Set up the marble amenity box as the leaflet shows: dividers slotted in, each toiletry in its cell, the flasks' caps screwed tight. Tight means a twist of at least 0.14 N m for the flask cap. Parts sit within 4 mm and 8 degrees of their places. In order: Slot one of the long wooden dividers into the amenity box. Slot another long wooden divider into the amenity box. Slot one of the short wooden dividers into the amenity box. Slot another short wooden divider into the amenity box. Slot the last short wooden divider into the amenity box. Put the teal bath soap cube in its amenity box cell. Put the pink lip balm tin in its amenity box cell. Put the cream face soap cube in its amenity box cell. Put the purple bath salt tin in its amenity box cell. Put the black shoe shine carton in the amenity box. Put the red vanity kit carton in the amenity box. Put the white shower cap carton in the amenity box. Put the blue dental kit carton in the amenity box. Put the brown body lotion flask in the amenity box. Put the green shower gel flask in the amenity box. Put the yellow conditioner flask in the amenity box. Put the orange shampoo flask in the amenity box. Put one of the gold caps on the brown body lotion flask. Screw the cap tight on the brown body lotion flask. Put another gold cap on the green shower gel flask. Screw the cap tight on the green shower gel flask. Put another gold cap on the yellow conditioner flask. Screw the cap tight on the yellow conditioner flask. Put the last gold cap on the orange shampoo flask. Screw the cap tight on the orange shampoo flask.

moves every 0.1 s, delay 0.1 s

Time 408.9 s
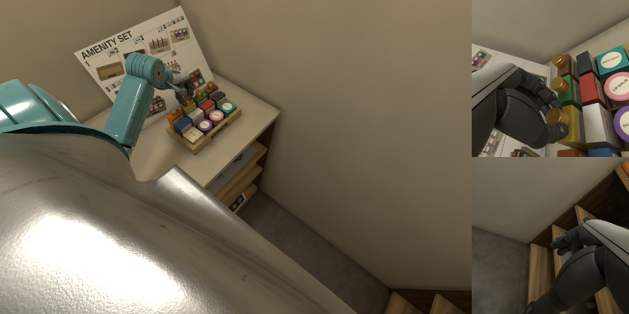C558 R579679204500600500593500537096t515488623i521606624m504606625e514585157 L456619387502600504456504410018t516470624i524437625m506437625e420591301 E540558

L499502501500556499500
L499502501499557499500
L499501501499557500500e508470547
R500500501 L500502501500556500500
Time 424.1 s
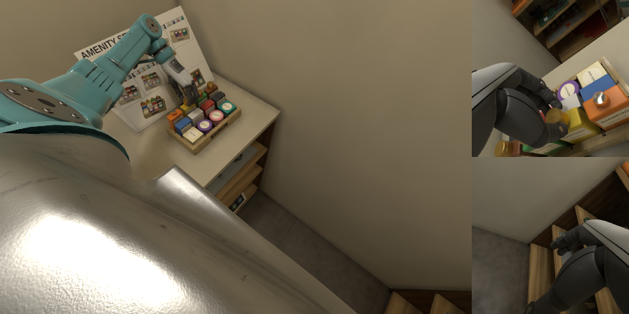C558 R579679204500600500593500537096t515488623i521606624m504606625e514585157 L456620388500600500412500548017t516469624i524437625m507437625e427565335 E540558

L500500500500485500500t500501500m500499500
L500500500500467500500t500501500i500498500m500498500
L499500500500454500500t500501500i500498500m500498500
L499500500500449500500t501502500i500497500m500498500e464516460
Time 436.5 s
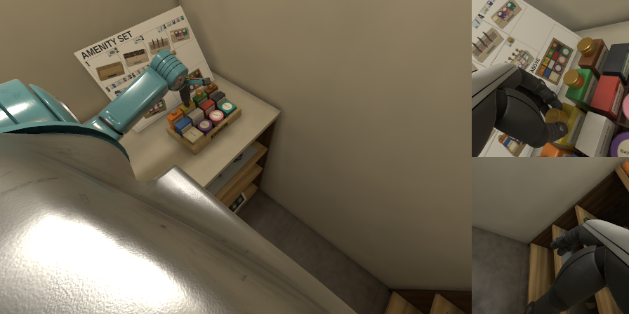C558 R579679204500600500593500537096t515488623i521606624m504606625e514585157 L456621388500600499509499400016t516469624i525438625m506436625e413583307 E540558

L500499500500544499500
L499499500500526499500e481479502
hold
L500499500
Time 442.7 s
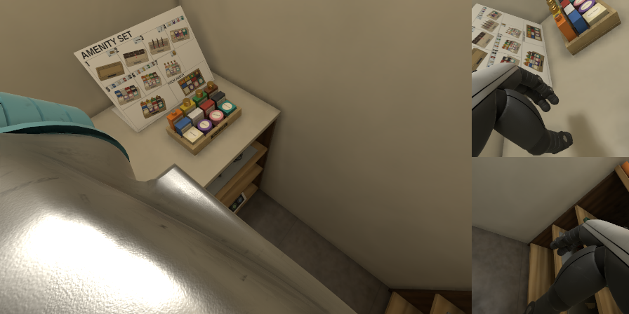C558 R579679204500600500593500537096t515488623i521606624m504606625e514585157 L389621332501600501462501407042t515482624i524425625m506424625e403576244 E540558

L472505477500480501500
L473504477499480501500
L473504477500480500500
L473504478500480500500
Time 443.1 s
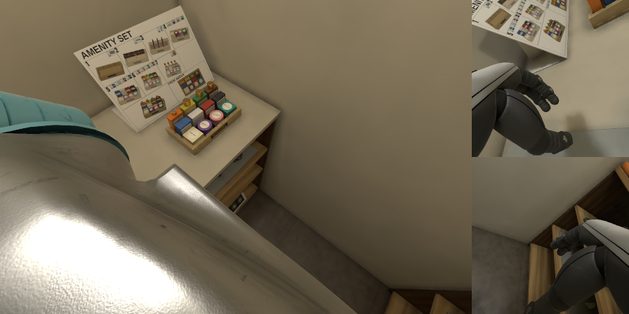C558 R579679204500600500593500537096t515488623i521606624m504606625e514585157 L378622322500600501490501400042t515482624i524425625m506424625e408576237 E540558

L473504478500480500500
L473504477500480500500
L472504477500480500500
L472504477499480501500
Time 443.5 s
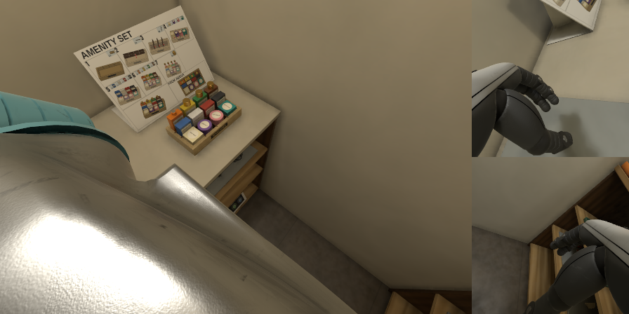C558 R579679204500600500593500537096t515488623i521606624m504606625e514585157 L366624312501600501520501402042t515482624i524425625m506424625e412576232 E540558

L473504478499480501500
L473504478500480500500
L473504477500480500500
L473504477500480501500
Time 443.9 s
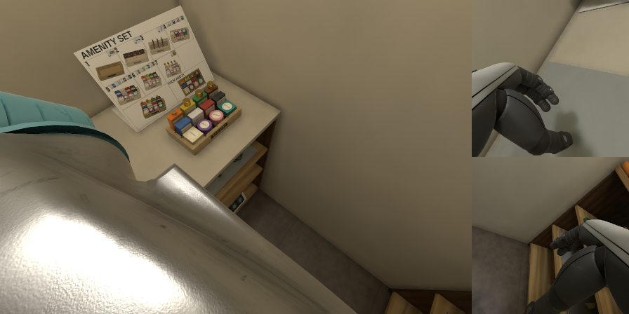C558 R579679204500600500593500537096t515488623i521606624m504606625e514585157 L355626303500600501547500412042t515482624i524425625m506424625e415577230 E540558

L473504477500480501500e505505502
L473504478500480500500e506511508
L472504478500480500500e507517514
L473504478499480500500e506520519
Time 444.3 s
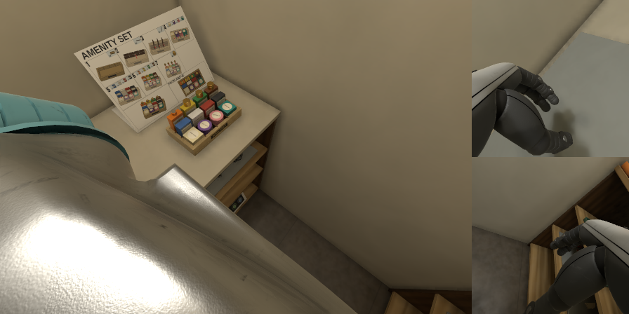C558 R579679204500600500593500537096t515488623i521606624m504606625e514585158 L343628294500600501570501429042t515482624i524425625m506424625e417581233 E540558

L473504477499480501500e505519521
L473504478499480501500e500512518
L472504477499480500500e495505513
L471503476500481500500
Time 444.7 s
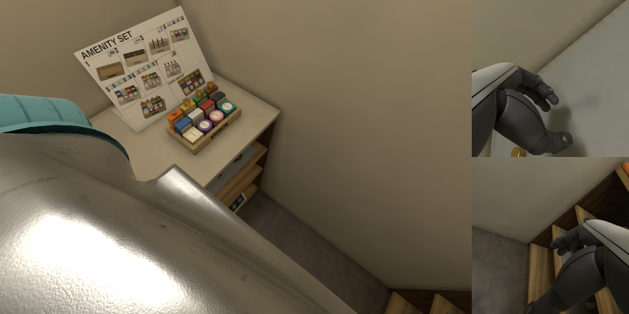C558 R579679204500600500593500537096t515488623i521606624m504606625e514585157 L332629284500600500588500452042t515482624i524425625m506424625e417586240 E540558

L468504474500481501500
L463505470499481501500
L460506467499484501500
L459506467499489501500
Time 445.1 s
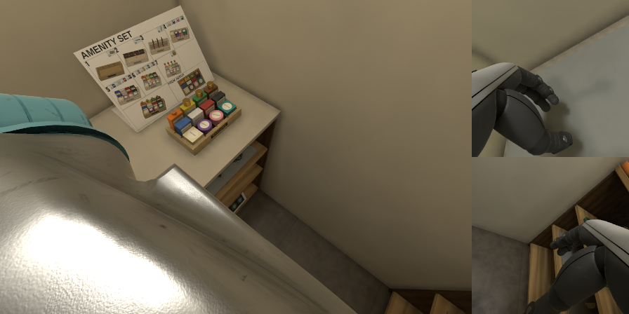C558 R579679204500600500593500537096t515488623i521606624m504606625e514585157 L317631271500600500597500476042t515482624i524425625m506424625e410582244 E540558

L467507473500494501500
L478507482
L489506491
L495503497
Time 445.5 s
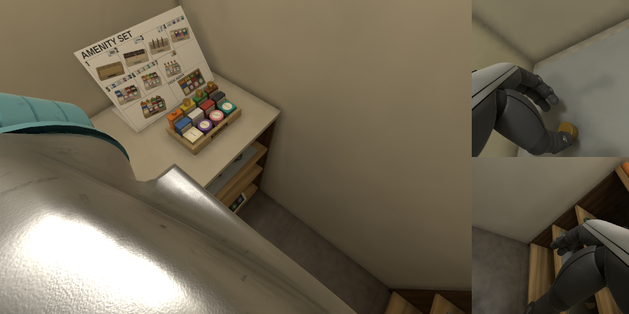C558 R579679204500600500593500537096t515488623i521606624m504606625e514585157 L308634263500600501598500482042t515482624i524425625m506424625e402576247 E540558

hold
hold
hold
L502505498499500500500t500494500i500504500m500505500
L503510496
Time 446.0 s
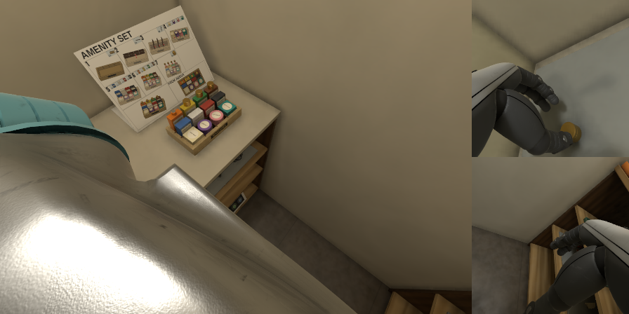C558 R579679204500600500593500537096t515488623i521606624m504606625e514585157 L307635263499600500598501481042t515482624i524425625m506424625e402576248 E540558

L504515496499499499500t500494500i500504500m500505500
L503518497t500496500i500504500m500505500
L502517499t500496500i500504500m500505500
L501513500t500496500i500504500m500505500
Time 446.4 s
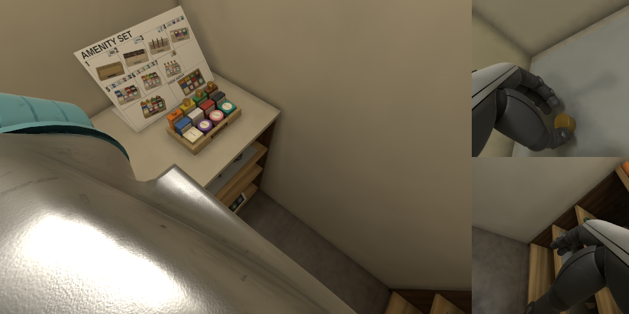C558 R579679204500600500593500537096t515488623i521606624m504606625e514585157 L309641261500600499598500482028t515475624i524431625m506432625e402577249 E540558

L500506500t500496500i500504500m500505500
Lt500496500i500504500m500505500
Lt500501500i500504500m501500500
Li500504500
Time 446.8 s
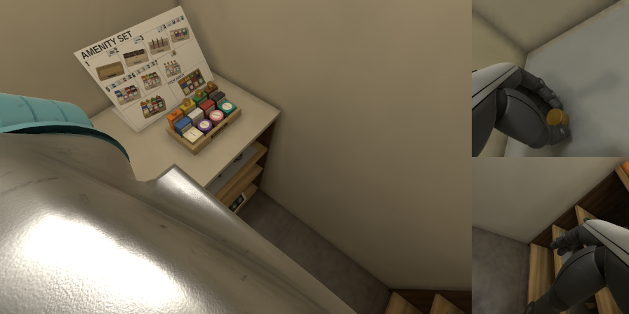C558 R579679204500600500593500537096t515488623i521606624m504606625e514585157 L309643261500600499598500482021t516472625i524436625m506436626e401577250 E540558

Lt500495499i499500500m500503499
Lt501487497i499502499m499507498
hold
Lt501488497i499505499m500507498
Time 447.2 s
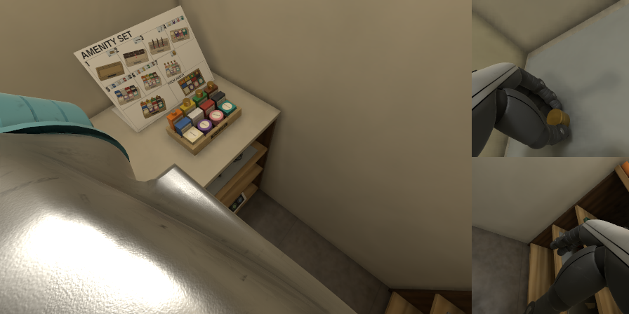C558 R579679204500600500593500537096t515488623i521606624m504606625e514585157 L309643261500600499598500482019t516470624i524436625m506436626e401577250 E540558

Lt500488496i499506498m500507497
hold
Lt500488497
hold
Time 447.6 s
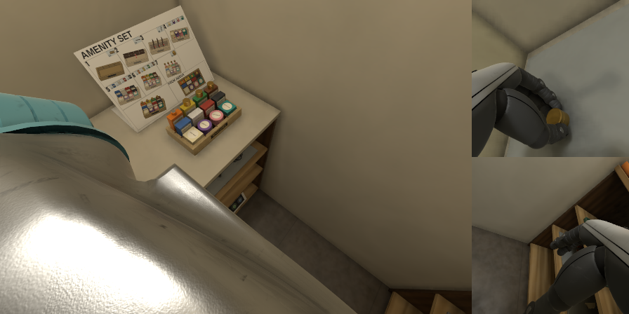C558 R579679204500600500593500537096t515488623i521606624m504606625e514585157 L309643261500600499598500482019t516470624i523437625m506437625e401577250 E540558

hold
hold
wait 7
Lt501487497i500504499
hold
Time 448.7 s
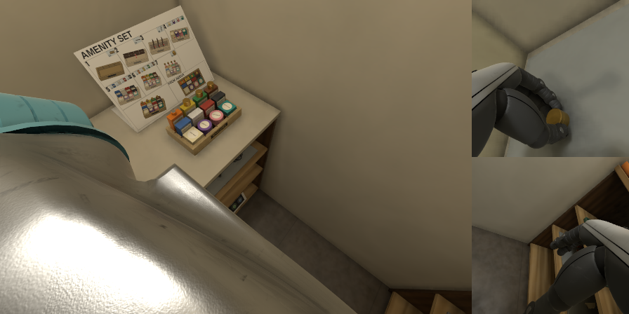C558 R579679204500600500593500537096t515488623i521606624m504606625e514585157 L309643261500600499598500482019t515471624i523437625m506437625e401577250 E540558

hold
hold
hold
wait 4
L500493500
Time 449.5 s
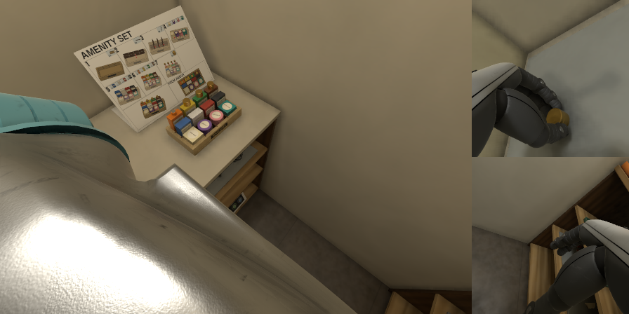C558 R579679204500600500593500537096t515488623i521606624m504606625e514585157 L309643261500600499598500482019t516470625i524437625m506437625e401577250 E540558

L501484501
L506471506
L512463514e514507487
L521464526
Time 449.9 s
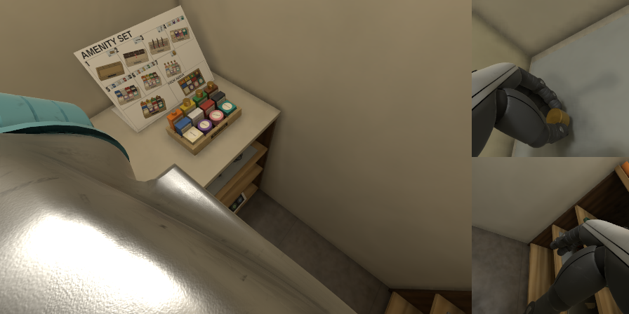C558 R579679204500600500593500537096t515488623i521606624m504606625e514585157 L310635263500600499598500482018t516470625i524437625m506437625e405579245 E540558

L529472536500501500500
L534482542
L536489544500502499500
L537494546500503499500
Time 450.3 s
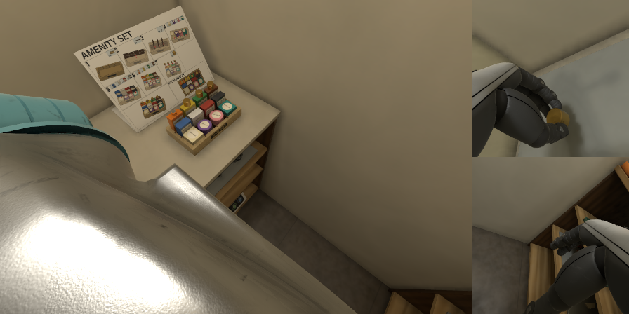C558 R579679204500600500593500537096t515488623i521606624m504606625e514585157 L322624278499600499598500481018t516470625i524437625m506437625e412585245 E540558

L538496546500503499500
L538496546501503499500
L537496545501504499500
L537496545500504499500
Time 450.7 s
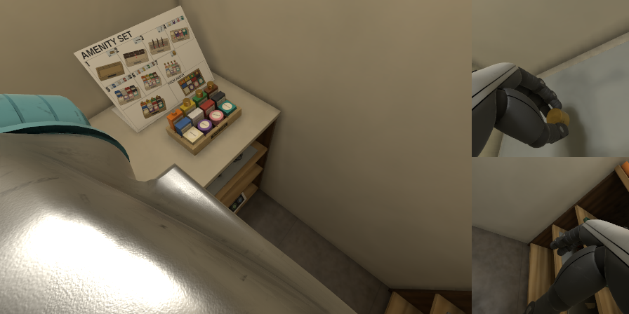C558 R579679204500600500593500537096t515488623i521606624m504606625e514585157 L338622297500600499597500477018t516470625i524437625m506437625e418591249 E540558

L536496545500504500500e509513522
L536495546500503500500e509512524
L537495546500503499500
L537495545500504499500
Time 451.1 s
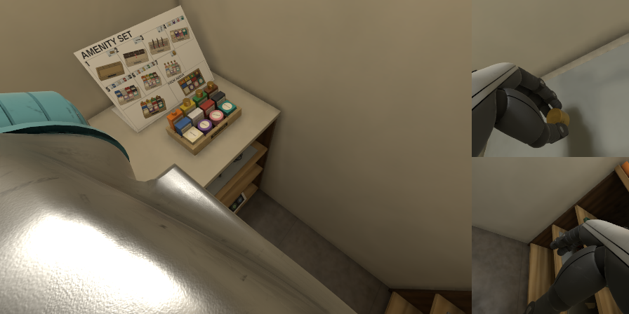C558 R579679204500600500593500537096t515488623i521606624m504606625e514585157 L353620316500600499596500472018t516470625i524437625m506437625e422596258 E540558

L537496545500504499500
L537496544500504500500
L538495544500504500500
L540495542500503499500
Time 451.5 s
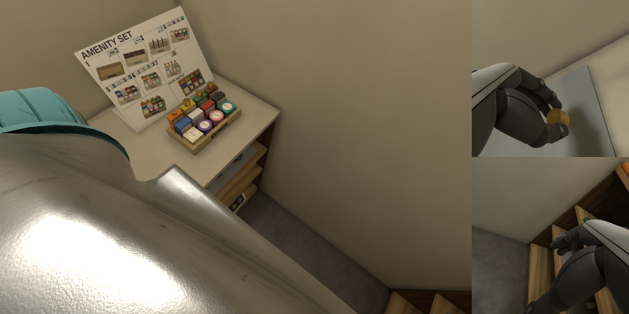C558 R579679204500600500593500537096t515488623i521606624m504606625e514585157 L368618335500600499594500467018t516470625i524437625m506437625e424599270 E540558

L541495541500503499500
L543496539500504500500
L545496537500504500500e510502526
L547495534501504499500e511501525
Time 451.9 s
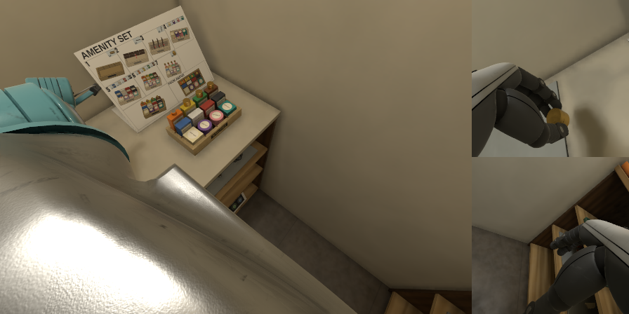C558 R579679204500600500593500537096t515488623i521606624m504606625e514585157 L386617351500600499593500462018t516470625i524437625m506437625e429601282 E540558

L549495531500503499500e514501524
L551496528500503499500e517501523
L553496524500504500500
L554496520500504500500
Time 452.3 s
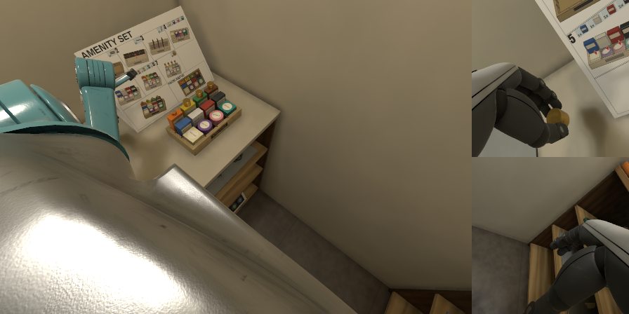C558 R579679204500600500593500537096t515488623i521606624m504606625e514585158 L406615364500600499591499458018t516470625i524437625m506437625e435601291 E540558

L555496517500504499500
L556496515
L556496514500502499500e533500517
L553497514
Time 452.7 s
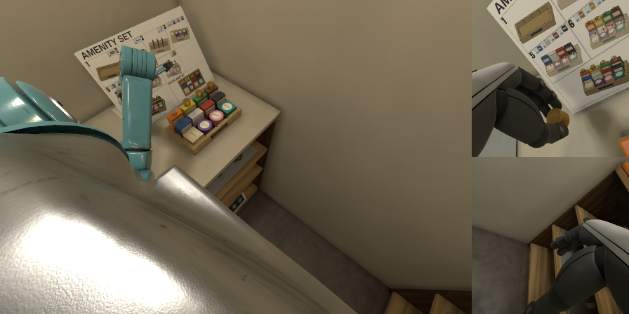C558 R579679204500600500593500537096t515488623i521606624m504606625e514585158 L429613371500600499589499454018t516470625i524437625m506437625e447601299 E540558

L547500512500501500500
L531504508
L516508504
L506506502
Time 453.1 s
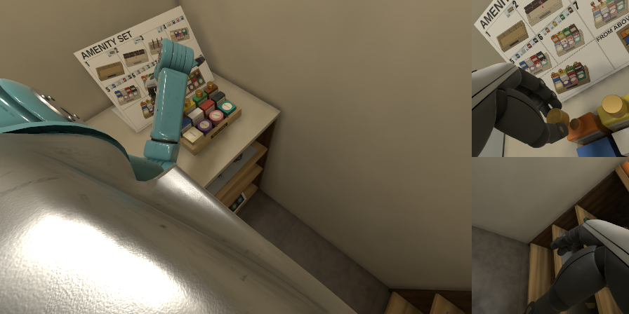C558 R579679204500600500593500537096t515488623i521606624m504606625e514585157 L446613376500600499588499453018t516470625i524437625m506437625e455600302 E540558

hold
hold
hold
hold
L499502500
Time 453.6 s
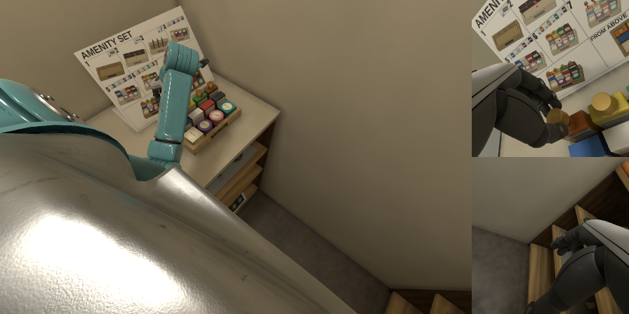C558 R579679204500600500593500537096t515488623i521606624m504606625e514585157 L447614376500600499588499453018t516470625i524437625m506437625e456600302 E540558

L499504500
L500505500
L500504500
L499504501
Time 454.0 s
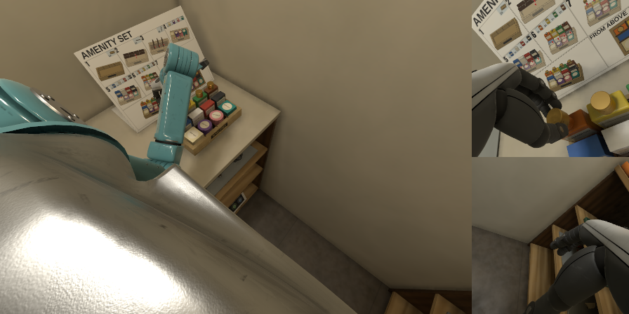C558 R579679204500600500593500537096t515488623i521606624m504606625e514585157 L447616376501600499588499453018t516470625i524437625m506437625e456601301 E540558

L499505501
L500505500
L500504500
L500503500
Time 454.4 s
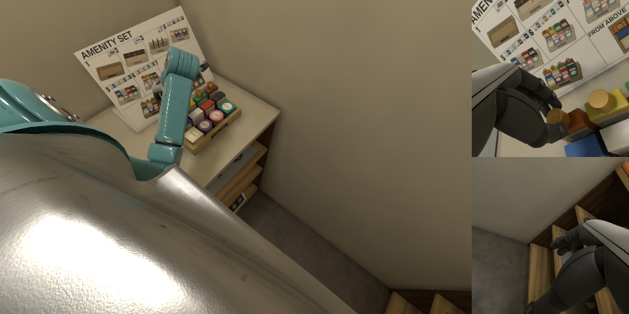C558 R579679204500600500593500537096t515488623i521606624m504606625e514585157 L447618376500600499588499453018t516470625i524437625m506437625e455601300 E540558

L500503500
hold
hold
L500502500500511500500
L500502500500524499500
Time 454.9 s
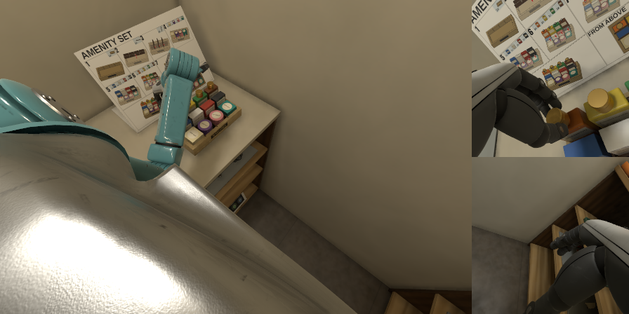C558 R579679204500600500593500537096t515488623i521606624m504606625e514585158 L447618376500600499588499452018t516470625i524437625m506437625e454601299 E540558

L500502500500539499500e464504480
L500502500500551499500
L500502499500557499500
L500502499500557499500
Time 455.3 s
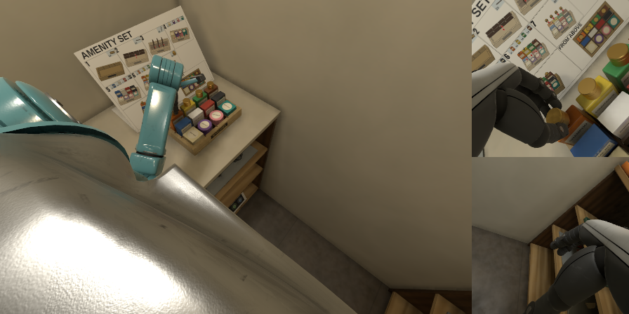C558 R579679204500600500593500537096t515488623i521606624m504606625e514585158 L446618377500600499546499411018t516470625i524437625m506437625e437602291 E540558

L500502500500557499500
L500502500500558499500
L500502500500558498500
L500502500500557498500e464473518
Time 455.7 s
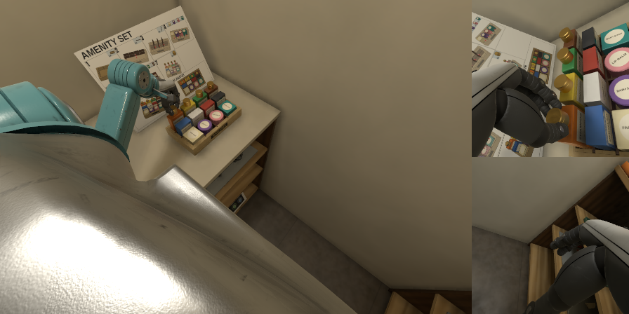C558 R579679204500600500593500537096t515488623i521606624m504606625e514585158 L447619377500600499466499406018t516470625i524437625m506437625e417593291 E540558

L500502500500557498500
L500502500500558499500
L500502500500558499500e493473542
L500502501500557498500
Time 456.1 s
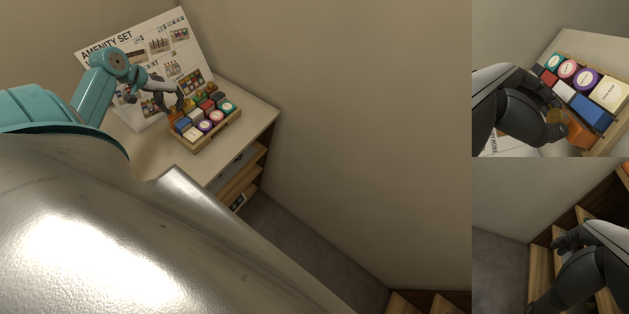C558 R579679204500600500593500537096t515488623i521606624m504606625e514585158 L446619377500600499408499460018t516470625i524437625m506437625e409581305 E540558

L501502500500557498500
L500502500500554499500
L499501500500535499500
hold
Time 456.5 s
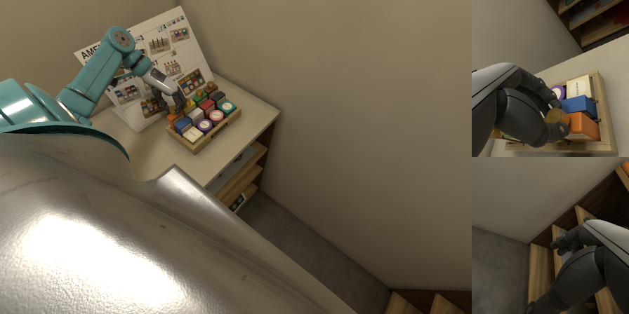C558 R579679204500600500593500537096t515488623i521606624m504606625e514585157 L447619377501600499406501534018t516470625i524437625m506437625e413572321 E540558

L500501499500503500500
hold
L500501500
L500501500499499500500t500494499i500502500m500503499
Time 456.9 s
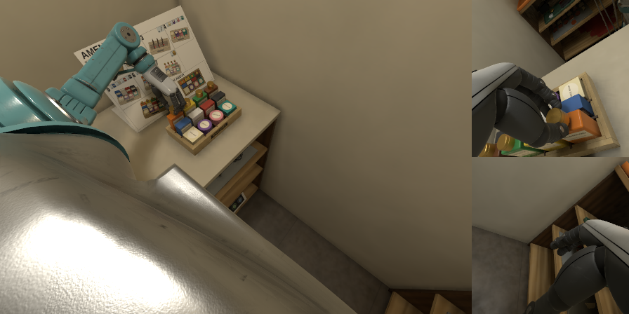C558 R579679204500600500593500537096t515488623i521606624m504606625e514585157 L446619377501600499408501539018t516470625i524437625m506437625e413571322 E540558

L500501500499497500500t500499500i500501500m500501500
L500502500500485500500t500501500i500499500m500499500
L500502499500467501500t500501500i500498500m500498500
L500501499500453501500t500502500i500497500m500498500e487523459
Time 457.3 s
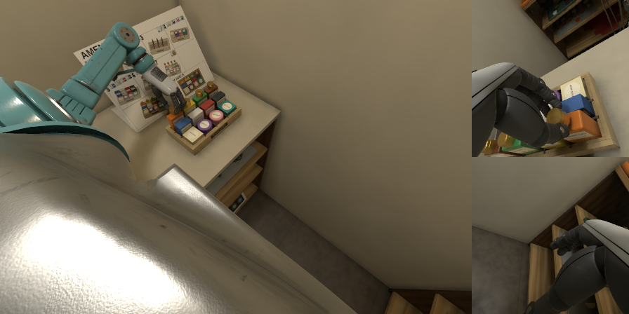C558 R579679204500600500593500537096t515488623i521606624m504606625e514585157 L446619377500600499403501525021t516472625i524435625m506436625e410574316 E540558

L500500500500448500500t500503500i500497500m500497500
L500500500500447500500i500499500
L500500500500447500500i500499500m500498500
L500499500500447500500e510524465
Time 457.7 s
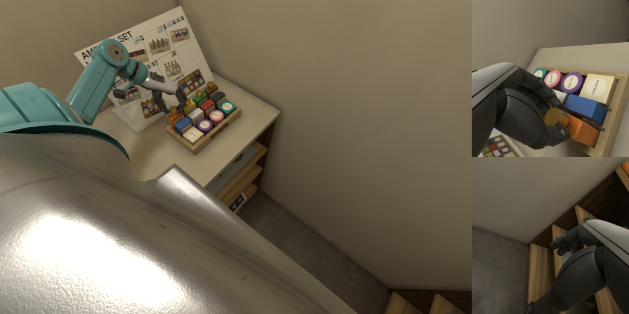C558 R579679204500600500593500537096t515488623i521606624m504606625e514585158 L447619377500600499412499453027t516475625i524433625m506433625e409584299 E540558

L500499500500448500500
L500500500500448501500t499500500i499499500e526526479
L501500500500448501500
L501500500499447500500
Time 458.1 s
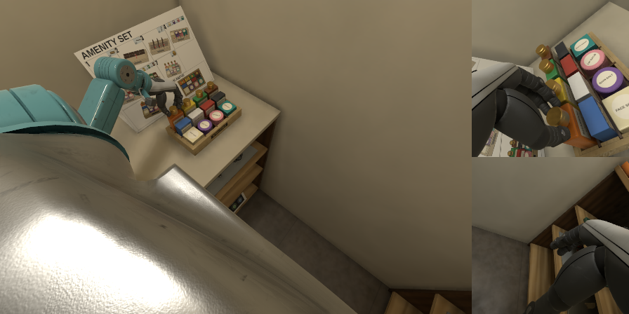C558 R579679204500600500593500537096t515488623i521606624m504606625e514585157 L446619377500600499468499405028t515475625i524432625m506432625e419595289 E540558

L501500500499447501500
L501501500499447501500
L501500500499447501500
L501501500499448501500
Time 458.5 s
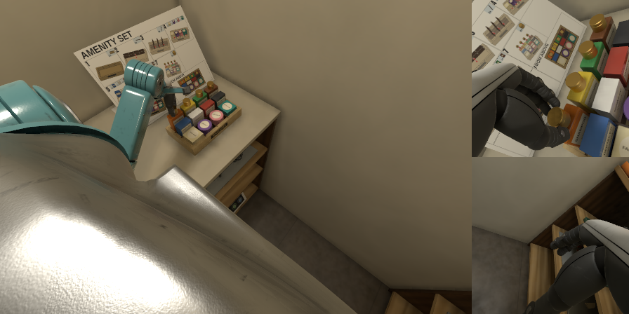C558 R579679204500600500593500537096t515488623i521606624m504606625e514585157 L446619377502600499542498409028t515475625i523431625m506432625e437601293 E540558

L502501500499448502500
L502500500499459502500
L502500500499479501500
L501500500
